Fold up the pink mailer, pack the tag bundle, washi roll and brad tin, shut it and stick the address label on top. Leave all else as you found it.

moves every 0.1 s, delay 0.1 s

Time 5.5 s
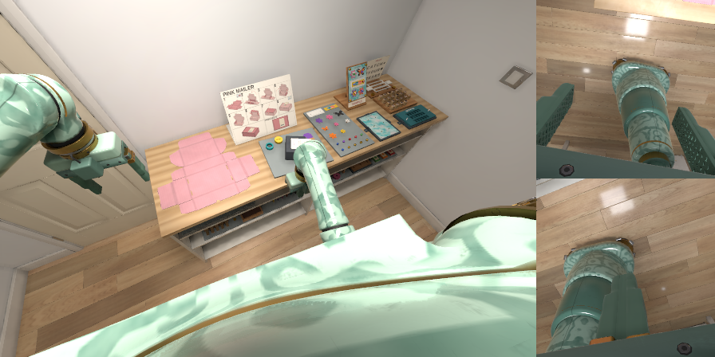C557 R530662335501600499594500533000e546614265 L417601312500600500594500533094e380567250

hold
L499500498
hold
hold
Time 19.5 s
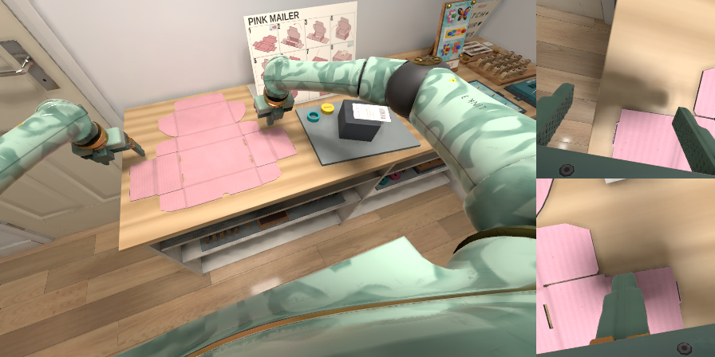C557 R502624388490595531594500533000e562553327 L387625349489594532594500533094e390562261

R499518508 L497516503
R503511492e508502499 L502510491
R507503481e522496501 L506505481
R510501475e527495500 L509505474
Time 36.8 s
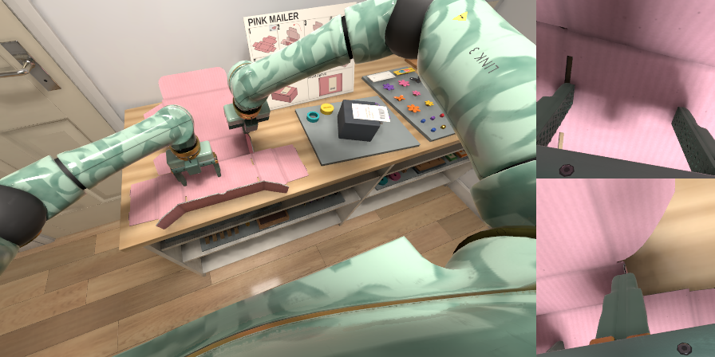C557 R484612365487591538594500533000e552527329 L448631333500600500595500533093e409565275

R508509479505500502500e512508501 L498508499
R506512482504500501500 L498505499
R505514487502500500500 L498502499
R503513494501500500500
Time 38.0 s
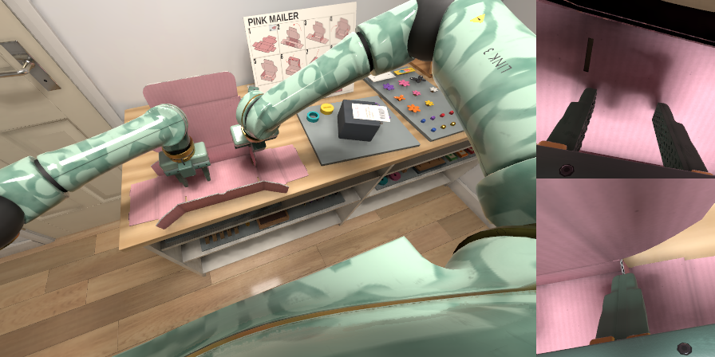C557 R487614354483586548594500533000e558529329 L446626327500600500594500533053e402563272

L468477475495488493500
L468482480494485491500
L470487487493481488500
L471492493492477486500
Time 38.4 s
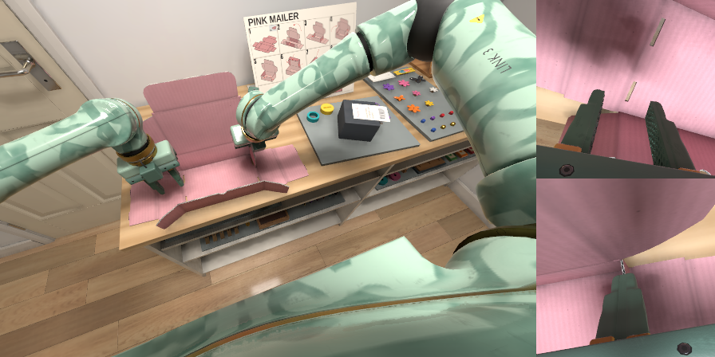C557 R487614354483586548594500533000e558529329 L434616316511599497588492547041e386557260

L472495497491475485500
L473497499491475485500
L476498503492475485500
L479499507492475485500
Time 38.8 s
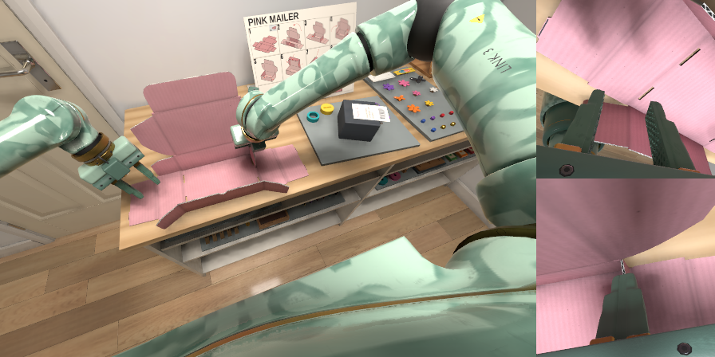C557 R487614354483586548594500533000e558529329 L422613314534594493563483576041e379556251

L483499514492475485500
L486501518492475485500
L489501522492475485500
L489501524492474485500
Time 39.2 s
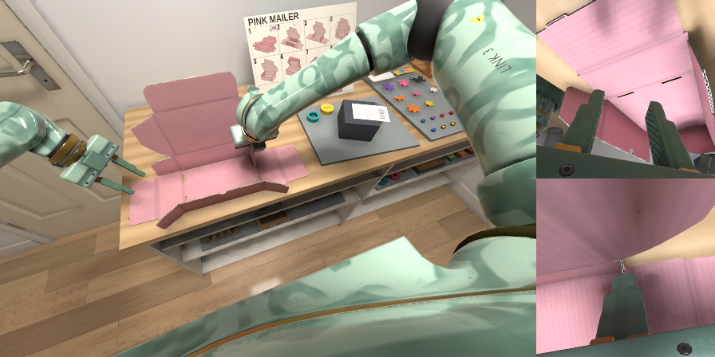C557 R487614354483586548594500533000e558529329 L415612318555583500527483595041e378558248

L490502526492475486500
L492503526493476486500
L502504526495479484500e511517507
L514508524497484482500e516526507
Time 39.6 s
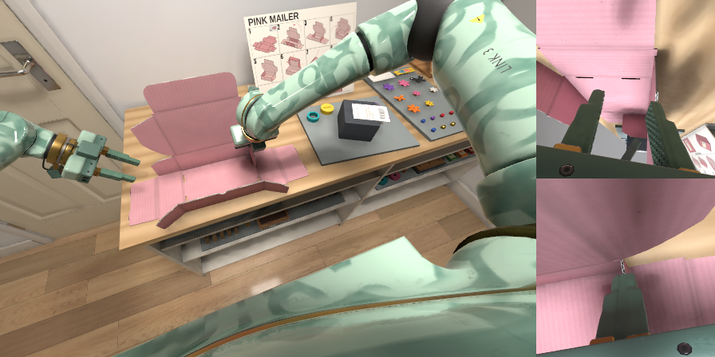C557 R487614354483586548594500533000e558529329 L410612328570570514488492599041e381561251

L530512523500490481500e524535509
L540514520503494481500e530538510
L539513516504497484500e531533509
L534511513503499488500e529526509
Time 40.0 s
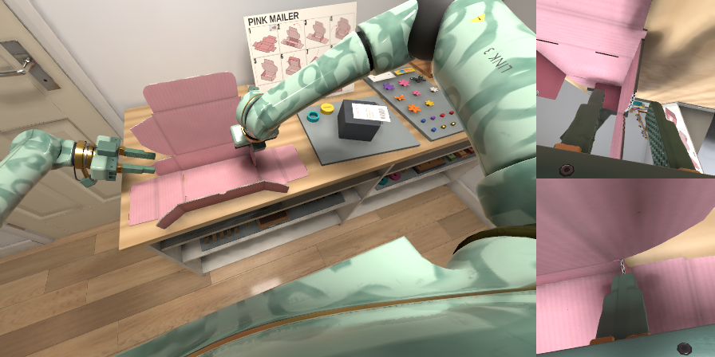C557 R487614354483586548594500533000e558529329 L421616337583550526471499596041e390574255

L529509511503499491500e525519509
L525508509502500493500e522514507
L515504506501500496500
L506502503
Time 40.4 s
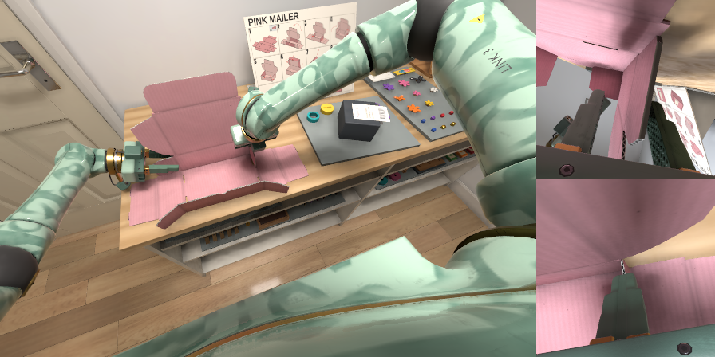C557 R487614354483586548594500533000e558529329 L433620342589536528470500595041e401582259

hold
hold
hold
hold
L499502502
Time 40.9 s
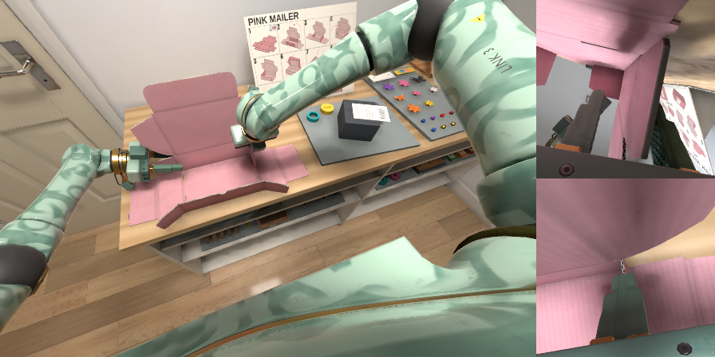C557 R487614354483586548594500533000e558529329 L435620342589534528470500595041e402583259

hold
L499502502
hold
hold
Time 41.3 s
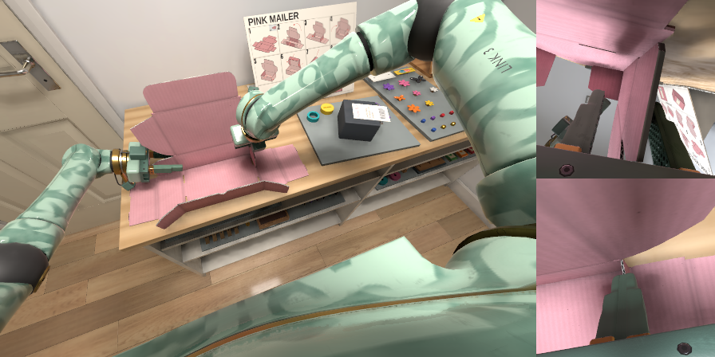C557 R487614354483586548594500533000e558529329 L434621342589534528470500595041e403583260

hold
L500500502500500500460
hold
L500501501
hold
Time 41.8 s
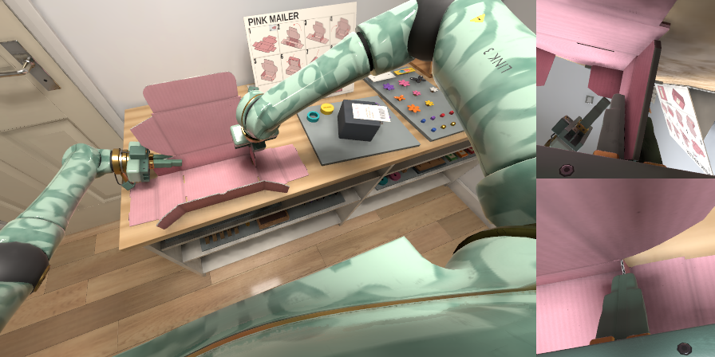C557 R487614354483586548594500533000e558529329 L434620343589534529470500595003e403582260

R504501497496501498500
R510488484489502496500
R516481467484502494500
R521484455483502494500
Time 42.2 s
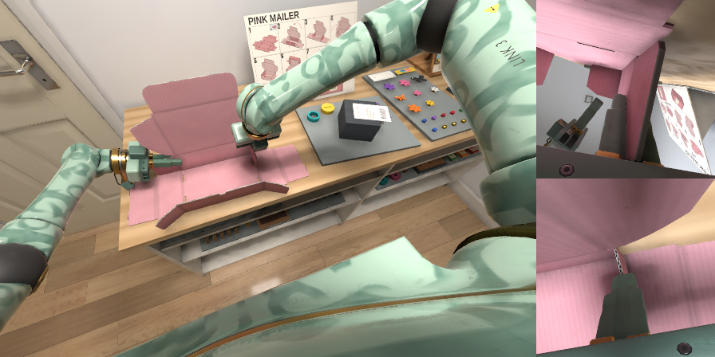C557 R490611348487591539595500532000e560526328 L434620342590534528470500595003e403582259

R525493449482501494500
R527497446482500494500
R527499447482500494500
R525502449483500494500
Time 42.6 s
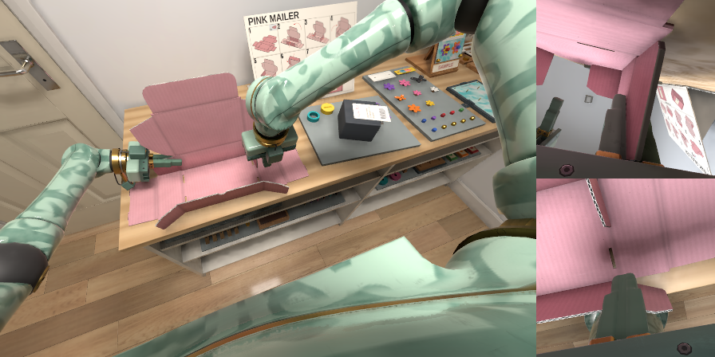C557 R501608327495599515595500531000e566519326 L434620342589534529469500595003e403582259

R519512460487500495500
R511528477493500497500
R504541491497500499500
R501545497
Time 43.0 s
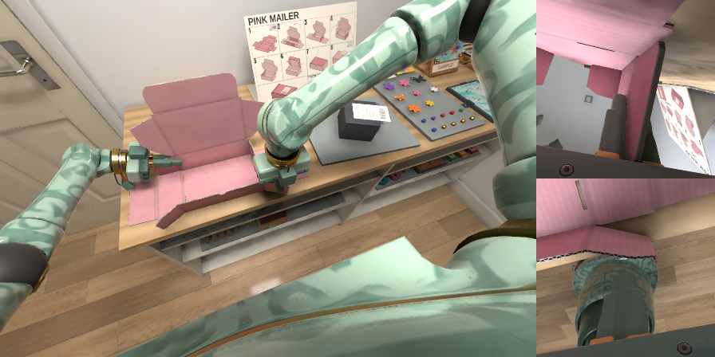C557 R507616313500600501595500531000e568522327 L434620342589534529469500595003e403582259

R503538506
R507524519e513525500
R507511532e517517498
R501504539
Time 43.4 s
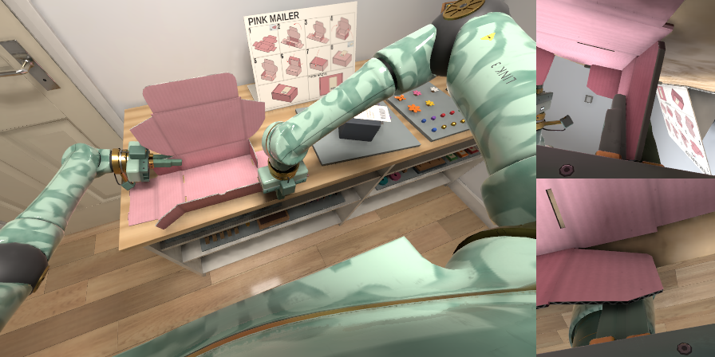C557 R510630318500600500595500530000e568534328 L434620342589534529469500595003e403582259

R489501539
R476500533
R467499523
R460499511
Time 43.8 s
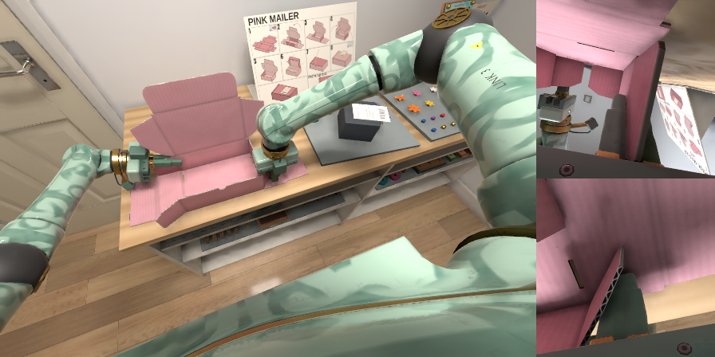C557 R503631333500600500595500530000e566538328 L434621343589534529469500595003e403583259

R460499497
R464500482
R473500474
R483500472
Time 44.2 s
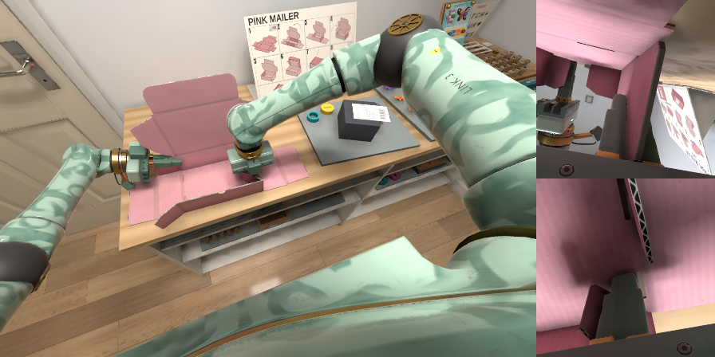C557 R488630330500600500595500530000e552539328 L434621342590534528470500595003e403582260

R492499478
R497499488
hold
hold
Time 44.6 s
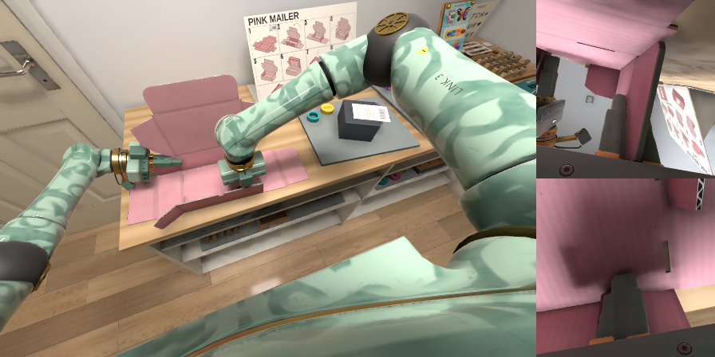C557 R484630323500600500595500530000e547539328 L434621342590534528470500595003e403582260

hold
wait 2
R500499499
hold
hold
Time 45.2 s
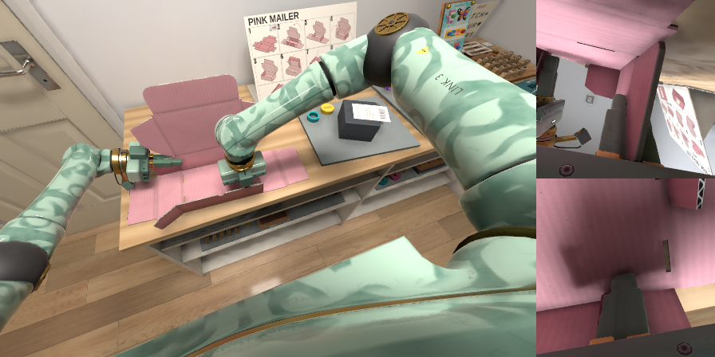C557 R484630323500600500595500530000e547539328 L434621342590534528470500595003e403582260

hold
R500477501500501500500
R501456504500502500500
R506451511500502500500
R515459517
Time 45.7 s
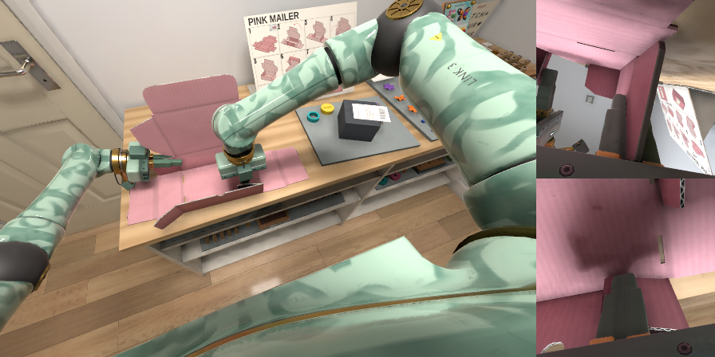C557 R484621324500600500596500529000e549533328 L434621342590534528470500595003e403582260

R526472523499501501500
R536486527499501502500
R543498526499500503500
R546504525499500504500 L500501500
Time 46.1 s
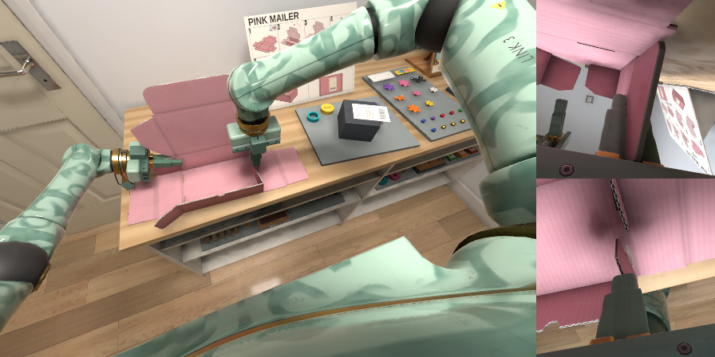C557 R494609333498600500596502528000e562526328 L434621342590534528470500595003e403582260

R546505523499500504500 L499500500501500498500
R546503523499500503500 L498498500502499495500
R544502522499500502500 L497497499503499493500
R542503521499500502500 L497496499503500493500e507503504
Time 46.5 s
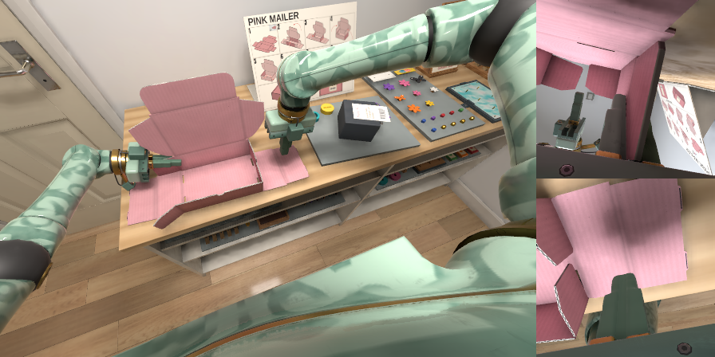C557 R514611343492600498596508528000e583530324 L434621342591531529470501595003e404582260

R537512517499500504500e530510487 L497497499502500493500e509502506
R531522513498501507500e525515488 L498497499502500494500
R519530507497501509500 L499499498502500495500
R507532502497500509500
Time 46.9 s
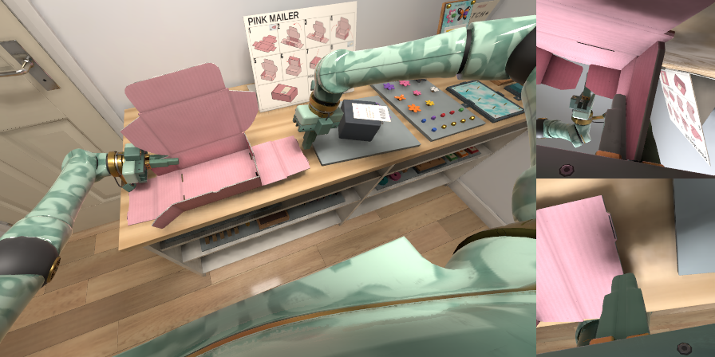C557 R530615350485599496595515527000e596534319 L432618342593523530469501595003e406582262

R494521498498500509500
R485505496498500508500
R482488495498500509500
R484476495498500511500 L501501499501500499500
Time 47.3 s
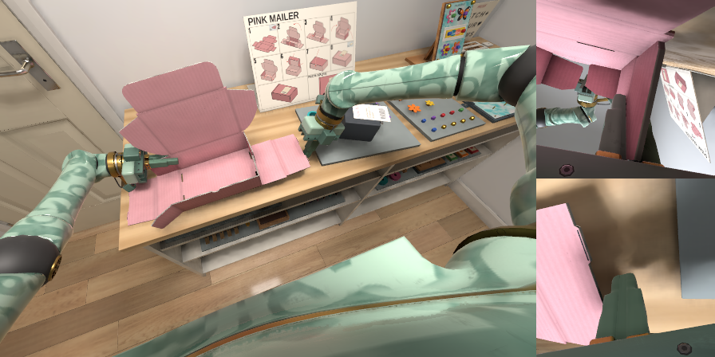C557 R529624350473596492592528526000e598541317 L432618342593522530469501595003e406582262

R482472495499502513500 L502503499500500501500
R478474494501502513500 L504503500500500503500
R474478492503503511500 L504503500500500504500
R470482491504504509500 L504503500499500504500
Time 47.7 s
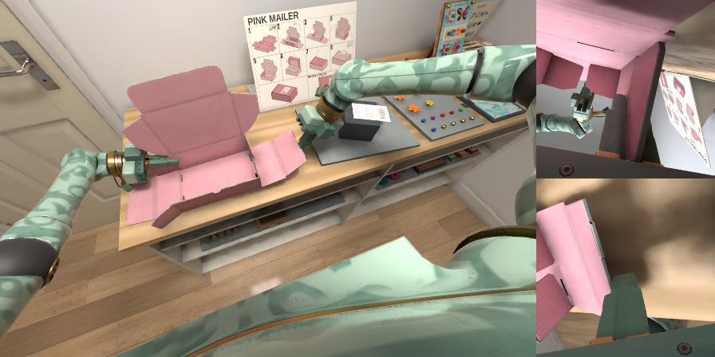C557 R522614348457590492587543525000e602540314 L433619342592527530469500595003e405583261

R467491492507504505500 L504503500499500504500
R465499492509504501500e482494512 L504502501500500504500e502504498
R464505492509504499500 L503501500500500502500
R466507493508504498500 L502501500
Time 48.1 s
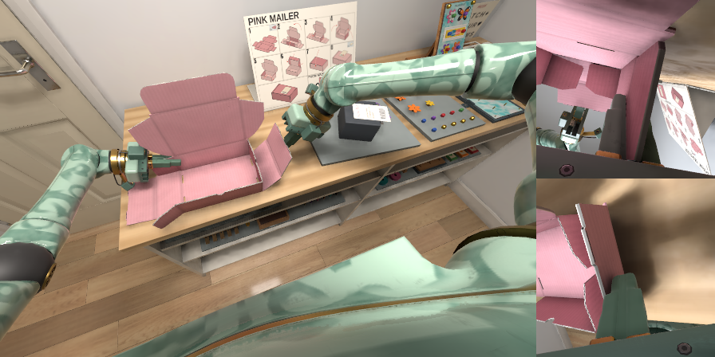C557 R509610345451587503585547525000e599539317 L434620342590534528470500595003e405584260

R479505496505503499500
hold
hold
R500500500
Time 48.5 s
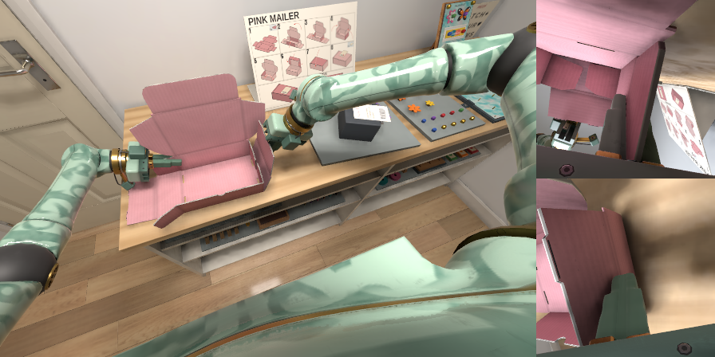C557 R500612343452587511586544525000e592538321 L434620342590534528470500595003e405584259

R499501500501500500540
R499504502504502502540
R496506504508503504540
R484505502511505503522
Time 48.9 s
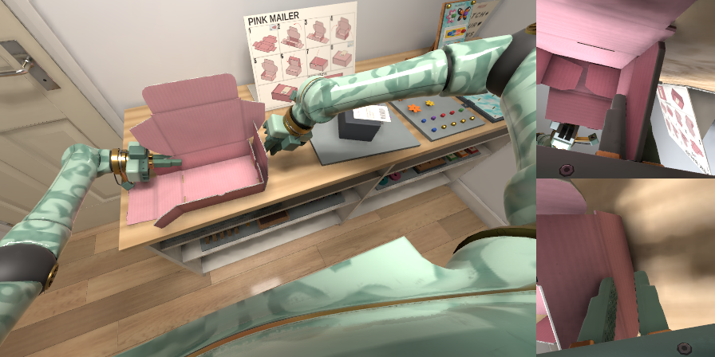C557 R500612344452586514586544525034e592539321 L434620342590534528470500595003e405584259

R471503497512506501500
R467503496513506500500
R470504498514505498500
R482508501515504494500
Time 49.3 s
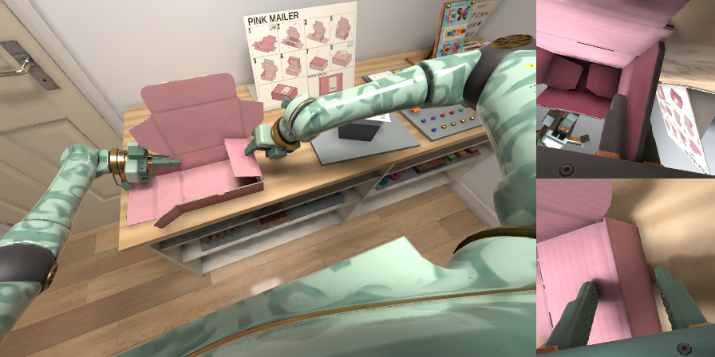C557 R491614344452582532587542526055e586545323 L434620342589534529469501595003e405584259

R492511503514504489500
R498516502511502486500e468504507
R501521501507501484500
R506523502505500483500
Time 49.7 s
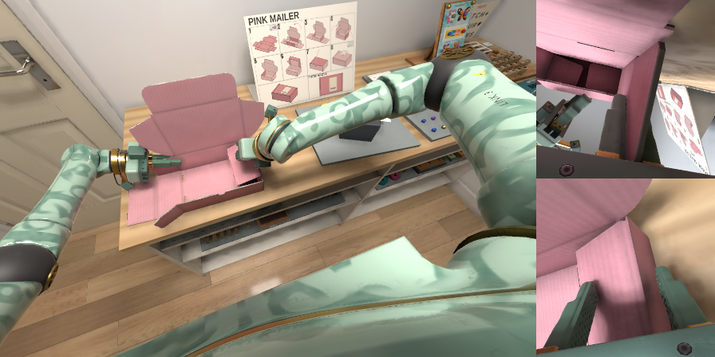C557 R486618344463579549593526528056e573549326 L434620342590534529469500595003e405584259

R509521502504500484500
R507514502503500489500
hold
hold
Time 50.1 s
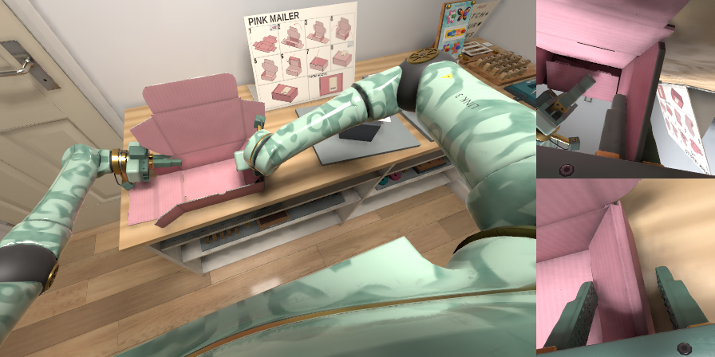C557 R488625345479581554596506529056e564550328 L434620343590534529469500595003e405584259

hold
hold
hold
hold
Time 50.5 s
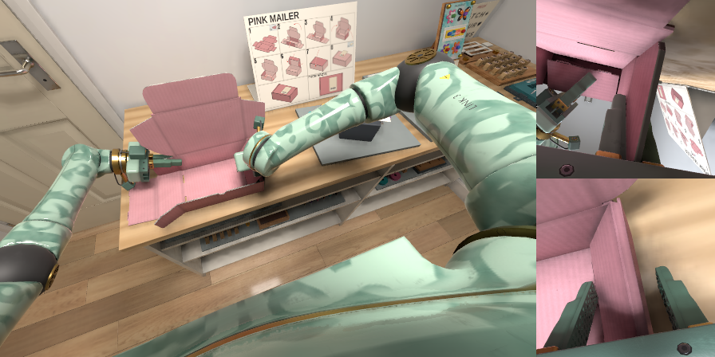C557 R488625345480581554596505529056e564550328 L434620342590534529469500595003e405584259

hold
R506503501500500497460
R509505502501500495460
R509503503501501496460
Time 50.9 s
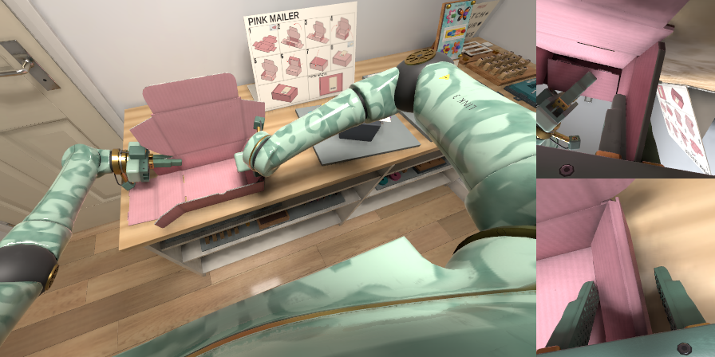C557 R488626345480582554596504529040e564550327 L435620342590534529469500595003e405584259

hold
R502501501
R502500501
hold
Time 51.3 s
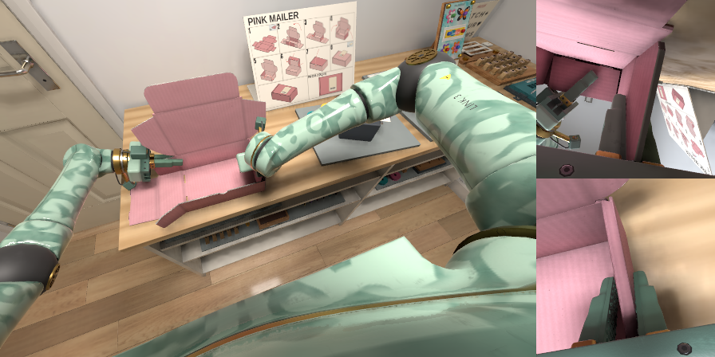C557 R490626345482582555596502529016e564550327 L435620343590534529469500595003e405584259

hold
hold
hold
hold
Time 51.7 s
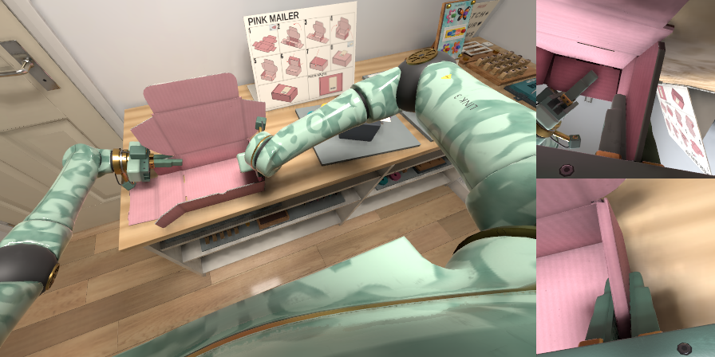C557 R490626345483582555596501529009e564550327 L435620342590534529469500595003e405584259

hold
R500504500500501499497
R500508500
R500512500
R500516500500501500508
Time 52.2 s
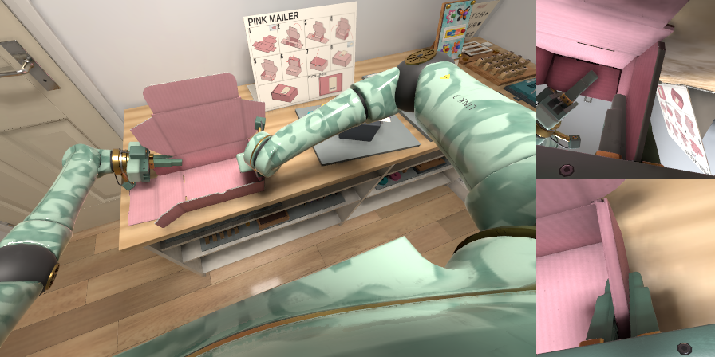C557 R490626346483582555596500529008e564550328 L434621343590534529469500595003e405584260

R500518500
R501515500500501499508
hold
hold
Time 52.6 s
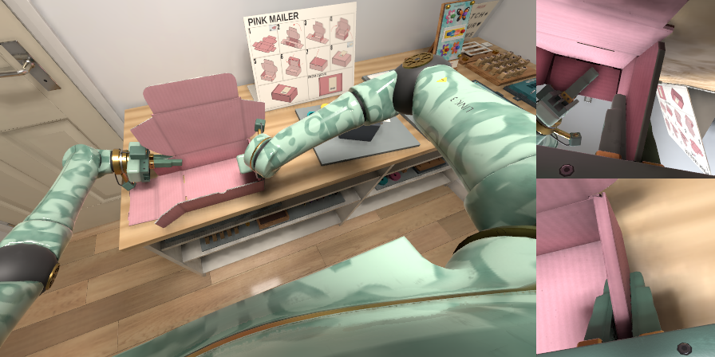C557 R490628346483582555596500529010e563552328 L434621343589534529469500595003e405584260

hold
hold
hold
hold
